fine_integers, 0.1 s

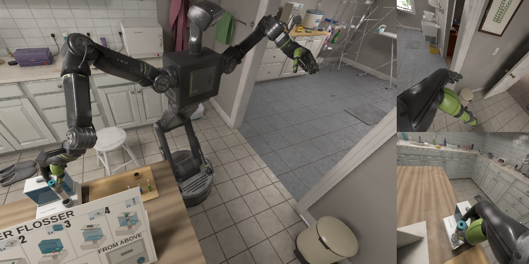R 227 -726 199, 25 -34 -91, -82 -58 -1, 9, tips 15 30 124, 16 61 125, 7 46 62, -10 43 56, -22 41 51. L 441 296 477, 73 -28 -62, -33 -94 3, 96, tips 15 12 123, 21 -106 124, 4 -106 125, -13 -107 122, -28 -104 102. Base. Camera 753 -555 781, -55 48 -69, 59 80 8
22718,-72591,19859,25675,-13349,5674,857,1505,2982,12405,1578,6124,12523,659,4555,6241,-997,4320,5581,-2168,4141,5117,44131,29646,47747,26429,-4321,12697,9600,1501,1196,12309,2111,-10564,12424,398,-10617,12530,-1256,-10692,12153,-2815,-10436,10223,0,0,0

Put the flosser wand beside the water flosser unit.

22832,-73174,18898,25677,-13284,5709,0,1682,4322,12006,1788,4729,12042,656,4556,6232,-1010,4350,5555,-2097,4052,5199,44128,29637,47749,26425,-4309,12703,9600,1499,1195,12310,2111,-10563,12425,398,-10616,12531,-1257,-10692,12153,-2816,-10435,10223,0,-10,1
